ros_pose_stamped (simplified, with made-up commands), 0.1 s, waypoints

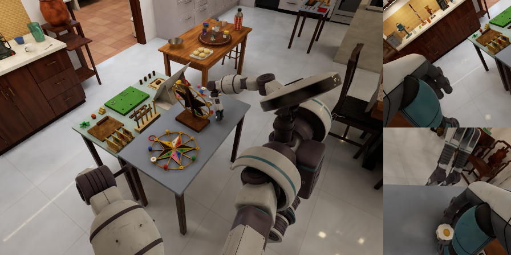R 625 -492 827, -2 3 -100, -75 66 4, 29, tips 22 33 153, 34 82 155, 9 81 154. L 463 582 1334, 4 0 -100, -100 0 -4, 50, tips 21 -23 153, 34 -93 155, 9 -93 155. Base. Camera -61 690 2085, 44 -54 -71, -79 -62 -2
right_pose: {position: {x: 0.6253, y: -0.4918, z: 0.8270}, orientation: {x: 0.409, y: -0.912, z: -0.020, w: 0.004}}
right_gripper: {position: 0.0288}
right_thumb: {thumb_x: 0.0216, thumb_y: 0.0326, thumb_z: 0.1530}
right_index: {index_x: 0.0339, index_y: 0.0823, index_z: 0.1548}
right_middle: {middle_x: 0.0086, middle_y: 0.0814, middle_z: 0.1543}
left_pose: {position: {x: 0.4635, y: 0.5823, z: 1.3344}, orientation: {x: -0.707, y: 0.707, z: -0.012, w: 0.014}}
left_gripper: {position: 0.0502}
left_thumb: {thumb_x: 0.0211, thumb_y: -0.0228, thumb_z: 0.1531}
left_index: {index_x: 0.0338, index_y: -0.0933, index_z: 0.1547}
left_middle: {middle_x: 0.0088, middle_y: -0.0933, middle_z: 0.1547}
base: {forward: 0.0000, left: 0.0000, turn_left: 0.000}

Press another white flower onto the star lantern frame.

right_pose: {position: {x: 0.6261, y: -0.4917, z: 0.8271}, orientation: {x: 0.411, y: -0.911, z: -0.019, w: 0.005}}
right_gripper: {position: 0.0141}
right_thumb: {thumb_x: 0.0244, thumb_y: 0.0611, thumb_z: 0.1436}
right_index: {index_x: 0.0319, index_y: 0.0664, index_z: 0.1506}
right_middle: {middle_x: 0.0077, middle_y: 0.0675, middle_z: 0.1493}
left_pose: {position: {x: 0.4630, y: 0.5824, z: 1.3349}, orientation: {x: -0.705, y: 0.709, z: -0.012, w: 0.012}}
left_gripper: {position: 0.0506}
left_thumb: {thumb_x: 0.0213, thumb_y: -0.0223, thumb_z: 0.1530}
left_index: {index_x: 0.0337, index_y: -0.0934, index_z: 0.1547}
left_middle: {middle_x: 0.0088, middle_y: -0.0934, middle_z: 0.1547}
base: {forward: 0.0001, left: -0.0002, turn_left: 0.000}
